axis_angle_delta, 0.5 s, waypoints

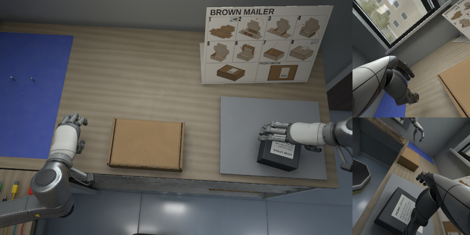R 614 -464 996, 0 1 -100, 23 97 0, 104, tips 6 -38 116, 25 142 112, 6 142 113, -11 139 111. L 605 191 1028, 38 4 -93, -92 -8 -38, 45, tips 14 -20 134, 25 -81 136, 7 -81 135, -11 -82 131. Base. Camera 378 -117 1882, 33 2 -94, 6 -100 0

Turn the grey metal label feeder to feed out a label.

right position: 0.0 0.0 -2.3; thumb: 0.1 0.6 0.5; index: 0.0 -0.8 0.8; middle: 0.0 -0.9 0.8; ring: 0.0 -0.7 0.7
left position: 0.0 0.0 0.0; rotation: -0.99 -0.08 0.07 0.1; gripper: 4.5; thumb: -0.1 0.0 0.0; index: 0.0 0.0 0.0; middle: 0.0 0.0 0.0; ring: 0.0 0.0 0.0
base: 0.0 0.0 0.0
